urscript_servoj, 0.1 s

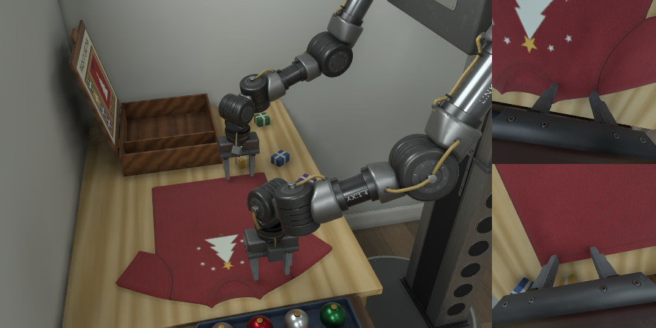R joints 21 1 -13 59 -26 -78 -53, 513 -173 790, 0 0 -100, 100 0 0, 60. L joints 26 8 -19 53 -50 -70 -28, 514 206 791, -1 0 -100, -100 0 0, 61. Torso joints 945. Base. Camera 696 912 1610, -15 -80 -58, -98 20 -2
servoj([0.3678, 0.0115, -0.2223, 1.0249, -0.4576, -1.3664, -0.9169]) # right
rq_move(116) # right
servoj([0.4601, 0.1381, -0.3264, 0.9326, -0.8774, -1.2212, -0.4872]) # left
rq_move(114) # left
set_torso([0.945])
set_base([0.000, 0.000, 0.0000])

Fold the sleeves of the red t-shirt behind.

servoj([0.3767, 0.0161, -0.2437, 0.9838, -0.4414, -1.3260, -0.9183]) # right
servoj([0.4665, 0.1427, -0.3647, 0.8956, -0.8279, -1.1759, -0.5114]) # left
set_base([0.000, 0.000, -0.0002])
